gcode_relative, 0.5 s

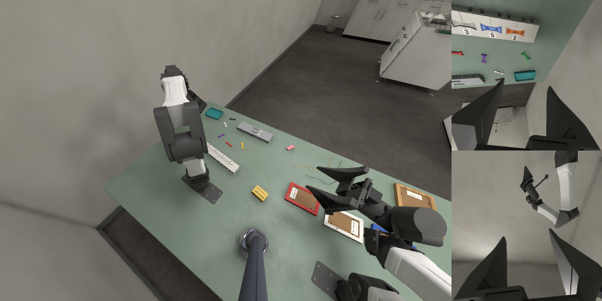R 233 -53 213, 4 99 17, -99 6 -13, 75. L 248 522 154, 53 18 -83, 4 97 23, 75. Camera -101 44 637, 48 36 -80, 60 -80 0

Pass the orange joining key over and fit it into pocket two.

M2
